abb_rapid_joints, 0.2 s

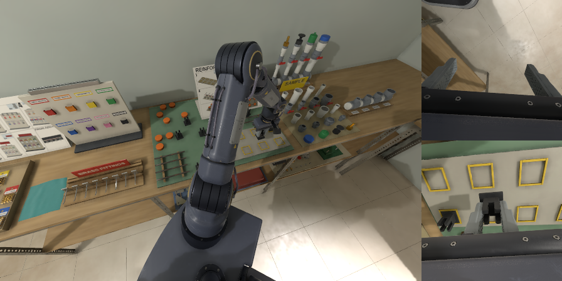R joints 77 22 -34 99 30 41 -77, -32 -634 102, 0 -9 -100, 75 65 -6, 24. L joints 15 -5 -3 113 -21 67 -11, 315 363 263, 0 0 -100, 0 100 0, 110. Torso joints 521. Base. Head -66 54. Camera 1 -67 745, 24 -53 -81, -91 -41 0
T_ROB_R: MoveAbsJ [77.1,22.1,-34.0,99.1,29.7,40.8,-76.7], vmax, fine, tool0;
T_ROB_R: g_MoveTo 24.5;
T_ROB_L: MoveAbsJ [15.2,-4.6,-3.2,113.0,-21.0,66.6,-10.9], vmax, fine, tool0;
T_ROB_L: g_MoveTo 110.0;
Set_torso [521.1];
Set_base [0.0,0.0,0.0];
Set_head [-65.8,54.4];

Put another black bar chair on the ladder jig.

T_ROB_R: MoveAbsJ [86.8,27.3,-31.7,91.1,34.6,44.5,-84.2], vmax, fine, tool0;
T_ROB_R: g_MoveTo 0.0;
T_ROB_L: MoveAbsJ [15.2,-4.6,-3.2,113.0,-21.0,66.5,-10.8], vmax, fine, tool0;
Set_base [0.0,0.1,0.0];
